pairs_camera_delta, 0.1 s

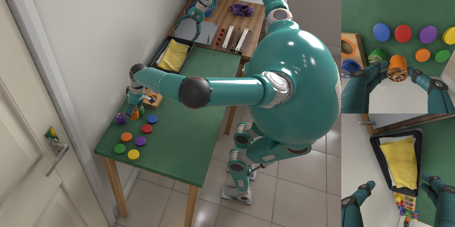R 79 -439 1525, -49 68 54, 82 58 1, 100, tips 0 -59 146, 12 58 147, -12 57 147. L -161 -11 1211, -20 58 79, -35 71 -61, 34, tips 0 26 145, 12 -25 146, -12 -25 146. Base. Camera 1009, 1 -65 -76

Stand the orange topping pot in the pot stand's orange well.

R: position x=+0 y=+0 z=+0 grip=+1 thumb thumb_x=+0 thumb_y=+0 thumb_z=+0 index index_x=+0 index_y=+0 index_z=+0 middle middle_x=+0 middle_y=+0 middle_z=+0 | L: position x=+10 y=-25 z=+1 rotation rx=-0.1 ry=+2.6 rz=+2.5 grip=-15 thumb thumb_x=+0 thumb_y=-15 thumb_z=-5 index index_x=+0 index_y=+13 index_z=-3 middle middle_x=+0 middle_y=+12 middle_z=-3 | base forward=+0 left=+0 turn_left=+0.0
